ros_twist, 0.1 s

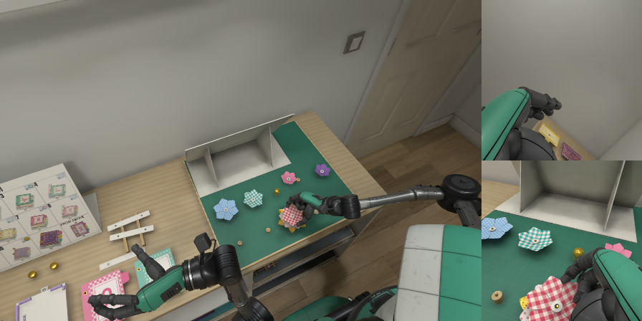R 469 10 892, 2 54 -84, 100 -1 1, 42, tips 16 7 124, 15 84 125, 6 44 71, -10 40 63, -21 39 57. L 382 527 1248, 73 67 -14, 65 -74 -16, 96, tips 15 12 123, 21 -106 124, 4 -106 125, -13 -107 122, -28 -104 102. Base. Camera 141 351 1829, 54 -23 -81, -42 -91 -2

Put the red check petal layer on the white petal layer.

right_twist: {linear: {x: 0.002, y: 0.000, z: -0.015}, angular: {x: 0.00, y: 0.00, z: 0.00}}
right_gripper: {position: 0.027}
right_thumb: {thumb_x: 0.000, thumb_y: 0.000, thumb_z: 0.000}
right_index: {index_x: 0.000, index_y: 0.000, index_z: 0.000}
right_middle: {middle_x: 0.000, middle_y: 0.000, middle_z: 0.000}
right_ring: {ring_x: 0.000, ring_y: 0.000, ring_z: 0.000}
right_little: {little_x: 0.000, little_y: 0.000, little_z: 0.000}
left_twist: {linear: {x: 0.000, y: 0.000, z: 0.000}, angular: {x: 0.00, y: 0.00, z: 0.00}}
left_gripper: {position: 0.096}
left_thumb: {thumb_x: 0.000, thumb_y: 0.000, thumb_z: 0.000}
left_index: {index_x: 0.000, index_y: 0.000, index_z: 0.000}
left_middle: {middle_x: 0.000, middle_y: 0.000, middle_z: 0.000}
left_ring: {ring_x: 0.000, ring_y: 0.000, ring_z: 0.000}
left_little: {little_x: 0.000, little_y: 0.000, little_z: 0.000}
cmd_vel: {linear: {x: 0.000, y: 0.000}, angular: {z: 0.00}}
